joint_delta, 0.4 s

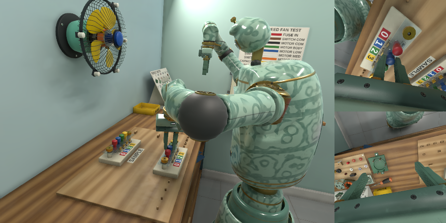R joints 148 60 -86 125 -101 141 -162, 333 -250 322, 0 0 -100, 0 100 0, 110. L joints 113 63 -99 136 119 -94 31, 398 215 85, 5 -13 -99, 94 34 1, 20. Torso joints 211. Base. Camera 250 873 426, 23 -93 -30, -96 -26 6

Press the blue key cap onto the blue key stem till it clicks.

R499498499498499499499500 L478499495497470514494480 B500500500
